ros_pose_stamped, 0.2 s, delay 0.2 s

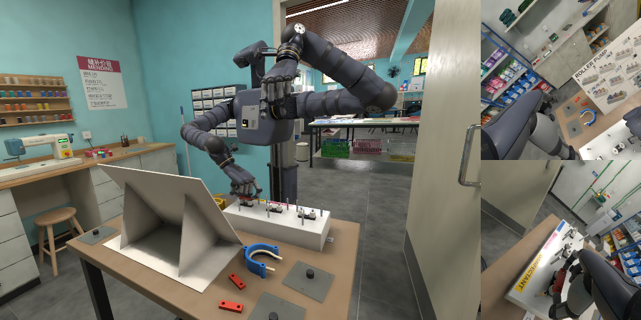R 390 258 84, 1 0 -100, -34 94 0, 30, tips 16 15 108, 16 77 108, 6 44 63, -10 42 56, -22 42 51. L 404 418 386, -1 0 -100, -96 -28 1, 72, tips 15 12 123, 15 -106 124, 6 -43 74, -10 -40 66, -22 -39 60. Base. Camera 849 824 415, -60 -76 -25, -77 63 -7
right_pose: {position: {x: 0.3902, y: 0.2579, z: 0.0845}, orientation: {x: -0.174, y: 0.985, z: 0.000, w: 0.004}}
right_gripper: {position: 0.0303}
right_thumb: {thumb_x: 0.0162, thumb_y: 0.0153, thumb_z: 0.1084}
right_index: {index_x: 0.0162, index_y: 0.0769, index_z: 0.1080}
right_middle: {middle_x: 0.0064, middle_y: 0.0444, middle_z: 0.0633}
right_ring: {ring_x: -0.0103, ring_y: 0.0420, ring_z: 0.0563}
right_little: {little_x: -0.0219, little_y: 0.0419, little_z: 0.0511}
left_pose: {position: {x: 0.4036, y: 0.4184, z: 0.3859}, orientation: {x: 0.799, y: -0.601, z: -0.001, w: 0.003}}
left_gripper: {position: 0.0716}
left_thumb: {thumb_x: 0.0152, thumb_y: 0.0120, thumb_z: 0.1229}
left_index: {index_x: 0.0149, index_y: -0.1057, index_z: 0.1236}
left_middle: {middle_x: 0.0060, middle_y: -0.0434, middle_z: 0.0745}
left_ring: {ring_x: -0.0100, ring_y: -0.0402, ring_z: 0.0661}
left_little: {little_x: -0.0216, little_y: -0.0390, little_z: 0.0596}
base: {forward: 0.0000, left: 0.0000, turn_left: 0.000}

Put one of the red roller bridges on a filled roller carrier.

right_pose: {position: {x: 0.3925, y: 0.2560, z: 0.1078}, orientation: {x: -0.174, y: 0.985, z: 0.000, w: 0.004}}
right_gripper: {position: 0.0336}
right_thumb: {thumb_x: 0.0150, thumb_y: 0.0132, thumb_z: 0.1125}
right_index: {index_x: 0.0151, index_y: 0.0800, index_z: 0.1095}
right_middle: {middle_x: 0.0064, middle_y: 0.0439, middle_z: 0.0654}
right_ring: {ring_x: -0.0104, ring_y: 0.0416, ring_z: 0.0573}
right_little: {little_x: -0.0212, little_y: 0.0411, little_z: 0.0517}
left_pose: {position: {x: 0.4199, y: 0.4479, z: 0.3718}, orientation: {x: 0.735, y: -0.678, z: -0.014, w: -0.010}}
left_gripper: {position: 0.0409}
left_thumb: {thumb_x: 0.0153, thumb_y: -0.0091, thumb_z: 0.1163}
left_index: {index_x: 0.0150, index_y: -0.0849, index_z: 0.1176}
left_middle: {middle_x: 0.0059, middle_y: -0.0434, middle_z: 0.0742}
left_ring: {ring_x: -0.0101, ring_y: -0.0403, ring_z: 0.0656}
left_little: {little_x: -0.0214, little_y: -0.0389, little_z: 0.0597}
